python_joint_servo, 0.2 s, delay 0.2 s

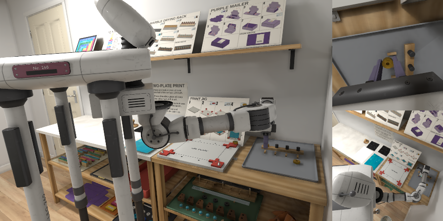R joints 12 95 -96 73 -83 86 92, 809 250 856, 0 0 -100, 54 84 0, 29. Torso joints 593. Base. Camera 238 -739 1326, 5 97 -23, 99 -7 -7
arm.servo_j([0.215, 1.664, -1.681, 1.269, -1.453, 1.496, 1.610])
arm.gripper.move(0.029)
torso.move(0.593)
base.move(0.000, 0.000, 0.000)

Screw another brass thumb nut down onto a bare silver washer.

arm.servo_j([0.287, 1.679, -1.634, 1.537, -1.456, 1.514, 1.038])
arm.gripper.move(0.000)
